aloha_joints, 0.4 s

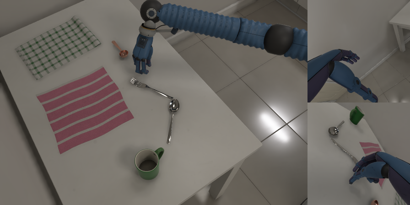R joints 53 66 -7 43 81 -88 -66, 639 -997 37, -3 -1 -100, 88 48 -4, 20, tips 15 24 144, 24 59 142, 6 60 142, -9 31 70. L joints 108 26 -76 107 66 -98 76, 711 -30 303, 0 0 -100, -100 0 0, 116, tips 15 27 139, 23 -111 142, 6 -111 142, -10 -112 137. Torso joints 228. Camera 991 -325 994, -25 -46 -85, -84 54 -5
[1.880, 0.456, -1.326, 1.866, 1.150, -1.704, 1.329, 1.00, 0.015, 0.027, 0.139, 0.023, -0.111, 0.142, 0.006, -0.111, 0.142, -0.010, -0.112, 0.137, 0.929, 1.156, -0.115, 0.758, 1.413, -1.544, -1.152, 0.17, 0.015, 0.024, 0.144, 0.024, 0.059, 0.142, 0.006, 0.060, 0.142, -0.009, 0.031, 0.070, 0.228]

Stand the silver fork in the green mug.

[1.880, 0.456, -1.326, 1.866, 1.150, -1.704, 1.329, 1.00, 0.015, 0.027, 0.139, 0.023, -0.111, 0.142, 0.006, -0.111, 0.142, -0.010, -0.112, 0.137, 0.913, 1.160, -0.106, 0.794, 1.420, -1.547, -1.123, 0.18, 0.015, 0.024, 0.144, 0.023, 0.059, 0.142, 0.006, 0.059, 0.142, -0.009, 0.031, 0.071, 0.228]
